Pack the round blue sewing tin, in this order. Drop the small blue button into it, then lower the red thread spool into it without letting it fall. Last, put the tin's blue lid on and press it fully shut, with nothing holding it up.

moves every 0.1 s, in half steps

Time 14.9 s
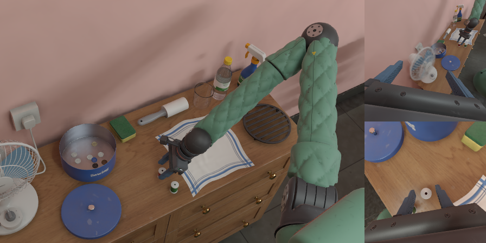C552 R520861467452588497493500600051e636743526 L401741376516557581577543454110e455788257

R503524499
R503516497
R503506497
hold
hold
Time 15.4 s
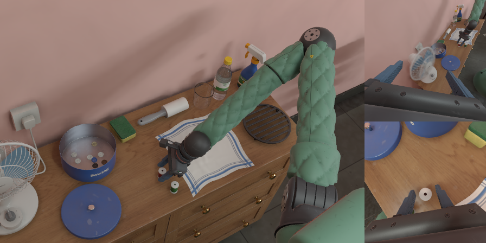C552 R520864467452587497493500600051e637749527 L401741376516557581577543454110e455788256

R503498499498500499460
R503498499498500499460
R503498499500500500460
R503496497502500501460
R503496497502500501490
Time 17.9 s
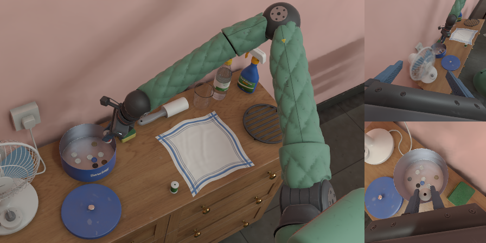C552 R467837485452588502506501600027e599725521 L401741376516557581577543454110e455789257

R402510530
R409516528502504501500e375480463
R425526524499506502500e388488463 L503496497
R449530517e412506474
R475528510502502501500
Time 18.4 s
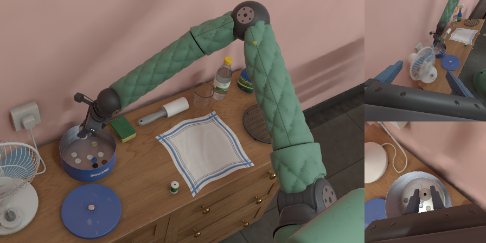C552 R446844491452588504509501600027e575720514 L400741376516557581578543454110e455788256

R494518504502502501500
R503506499
hold
hold
hold
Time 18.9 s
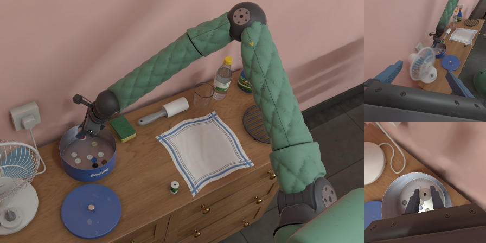C552 R446846492452588505510500600027e572721513 L401741376516557581577543454110e455788256

R503514499
R503532499
R503546499
R503552499
R504552500
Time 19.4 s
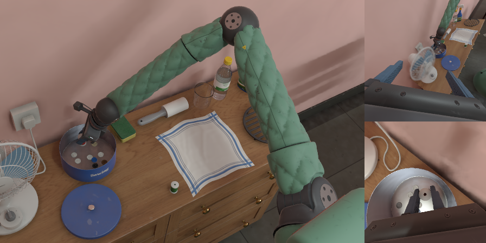C552 R446857492452588505510500600027e568726514 L401741376516557581577543454110e455788256

R503542499
R503526497
R503516497
R503506497
R503502497500500500520
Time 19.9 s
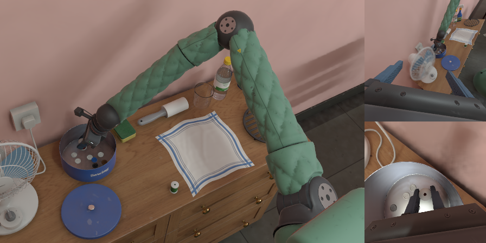C552 R446864492452588505510500600027e565731514 L401741376516557581577543454110e455788256

hold
hold
hold
hold
hold
hold
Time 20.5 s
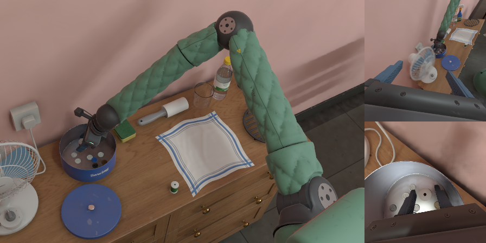C552 R446864492452588504510500600047e565731514 L401741376516557581577543454110e455788256

hold
R503476497
R503452492
R506426477502498501500
R513412458502496501500
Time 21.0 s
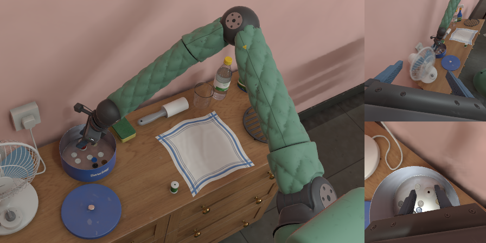C552 R446853489452587505509500600047e569726514 L401741376516557581577543454110e455788256

R520422435
R525442415500498500500
R528468402500496500500
R529484393
R529496391499496502500
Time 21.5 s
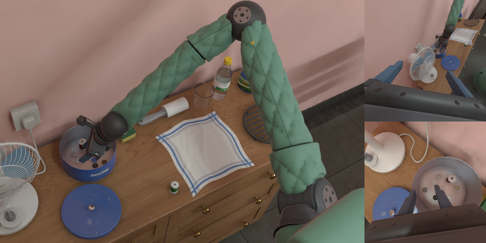C552 R453843465451587503506499600047e571719512 L401741376516557581577543454110e455788256

R529498393
R530500396500498500500e448502479
R531502394500496500500e441502474
R530514396e434514476
R526532405500496500500
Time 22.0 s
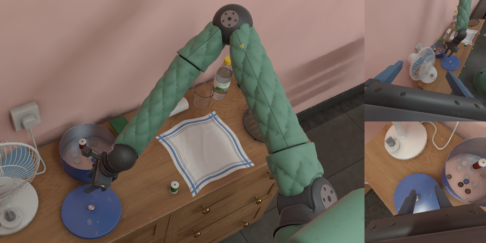C552 R460845438450587502504499600047e561721509 L401741376516557581577543454110e455788257

R521550425
R515560452499498502500
R509550476
R505534491
R501514496500498500500
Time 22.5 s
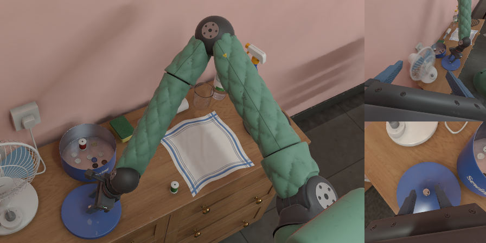C552 R462858429450586501502500600047e551731507 L401741376516557581577543454110e455788257

hold
hold
hold
hold
hold
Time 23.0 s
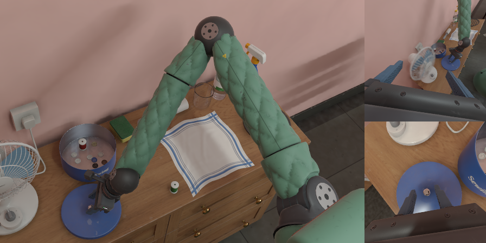C552 R462858429450587501501500600047e550732507 L401741376516557581578543454110e455788256

R502498501
R502498501 L503496497
hold
hold
hold
R503514499
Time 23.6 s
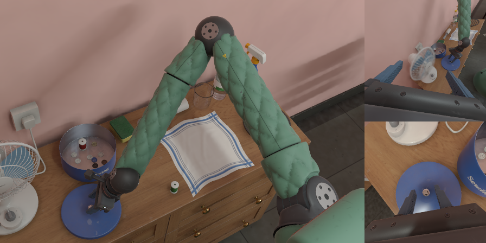C552 R462859429450587501501500600047e550732507 L401741376516557581577543454110e455788257

R503530499
R503530499
R501520498498500499500
R501510498
hold
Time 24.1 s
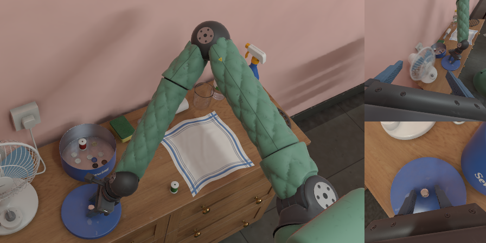C552 R462865429450587500501501600047e548737508 L401741376516557581577543454110e455788257

R503498497
Re484498490
hold
hold
R501498498500500500460
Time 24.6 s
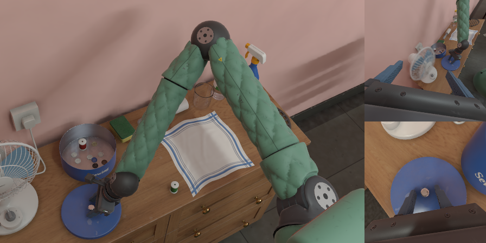C552 R462865429450587500501500600047e548736507 L401741376516557581577543454110e455788257

R503498499500500500460
R501498498500500500460
R501498498500500500465
hold
hold
R501494498
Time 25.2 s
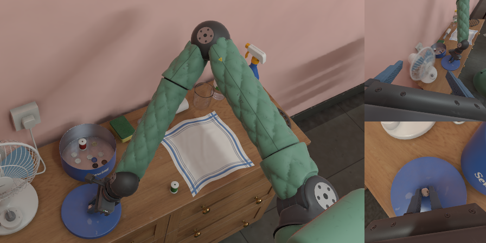C552 R462865429450587500501500600020e548736507 L401741376516557581577543454110e455788257

R501478498500502500500
R501456498
R503430497502504501500
R503408497e517440489
R501400503500504500500e524432487
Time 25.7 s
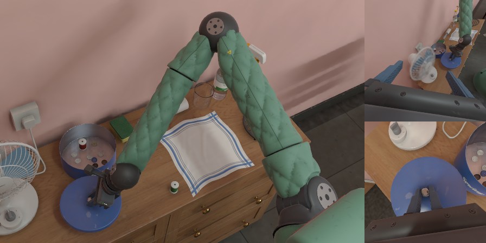C552 R462849429450587502504500600020e553727507 L401741376516557581577543454110e455788256

R499404515500504500500e531436490
R494432545500504500500e539460504
R487460576500506500500e544482514
R484482596e541498517
R485494599500504500500
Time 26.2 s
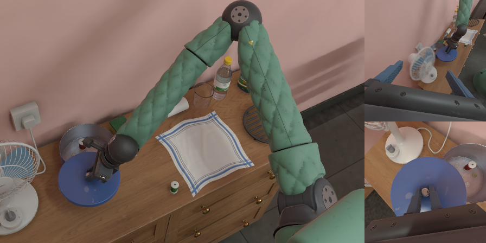C552 R460837447450587503508501600020e567717510 L401741376516557581577543454110e455788257

R485496599502506501500
R485496593502506501500
R487496582
R489498571500504500500
R493506547
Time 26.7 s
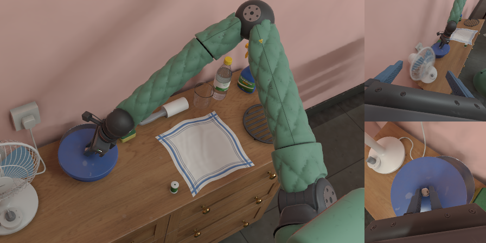C552 R456837469451587505512501599020e578720515 L401741376516557581577543454110e455788256

R497512525
R499506508
R502500501
hold
hold
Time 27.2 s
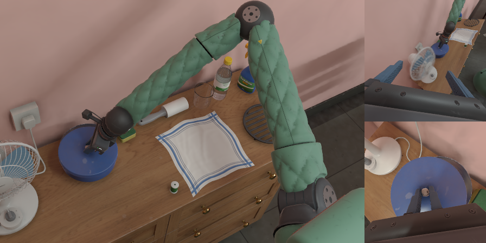C552 R455839471451587506512500599020e578721515 L401741376516557581577543454110e455788256

hold
hold
R501496496
R500494494
hold
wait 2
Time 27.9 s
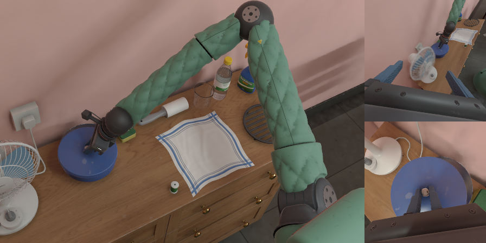C552 R455839471451587506512501599020e578721515 L401741376516557581577543454110e455788256

R500498511
R497500526
R496502541
R496504545501502503500
R497510531
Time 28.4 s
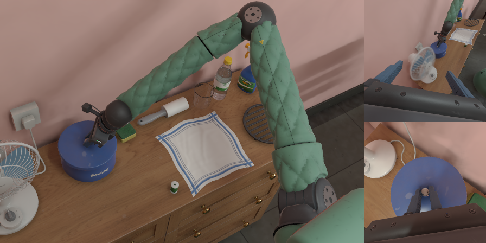C552 R454841480450586506513501599020e580722516 L401741376516557581577543454110e455788256

R500514513
R501514503
R501514498
R503516499
R503516499
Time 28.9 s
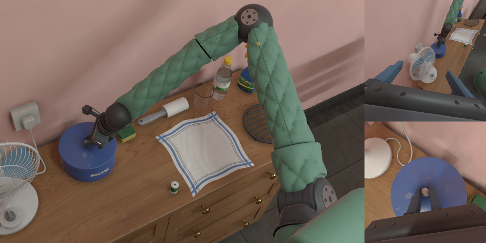C552 R453846481450586506513500599020e578725517 L401741376516557581577543454110e455788256

R503516497
R501514496e466504489
R501512496e466502489
hold
R503514499 L498500499
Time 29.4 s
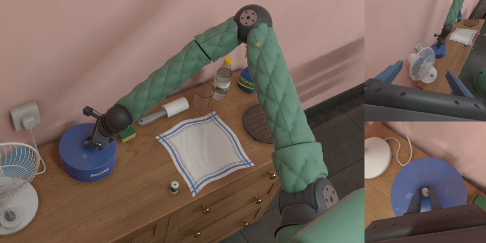C552 R453847481449586507513500599020e577726517 L401741376516557581577544454110e455788257

hold
R503512499
R503508497
R501504496499500497523
R501502496
hold
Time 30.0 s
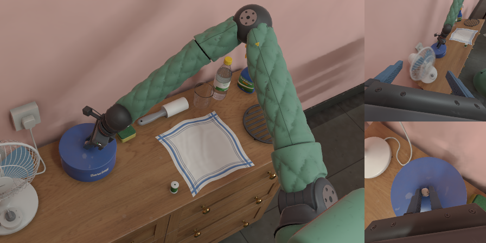C552 R453847481450586506513500599027e577726517 L401741376516557581577543454110e455788257

hold
R504498501 L504496495
R506480500
R511454500 L503496497
R525424494
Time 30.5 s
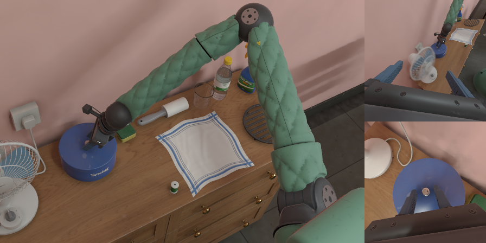C552 R454843481450586506513501599043e580723517 L401741376516557581577543454110e455788257

R544412491
R546424491 L504496495
R536452494
R518478498
R505494498
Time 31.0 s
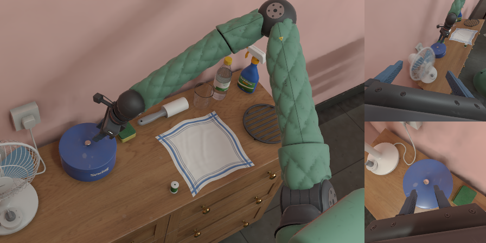C552 R463828480450586506513501599043e594719519 L401740376516557581577544454110e455788256

L499500497
hold
hold
L506494496
R504494500
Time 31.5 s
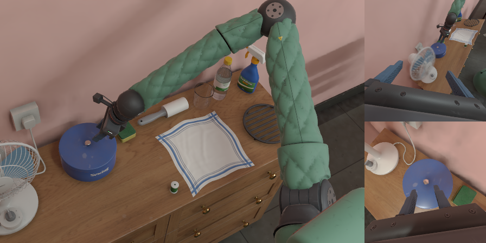C552 R463828480450586506513501599043e594719519 L401741376516557581577543454110e455788256

hold
R503496499
hold
hold
hold
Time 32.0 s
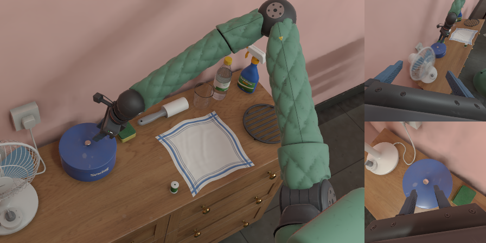C552 R463828480450586506513501599043e594719519 L401741376516557581577543454110e455788256

hold
hold
hold
hold
hold
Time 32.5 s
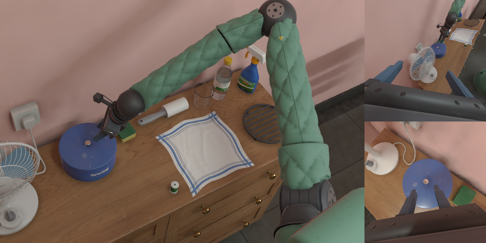C552 R463828480450586506513501599043e594719519 L401741376516557581577543454110e455788256

done
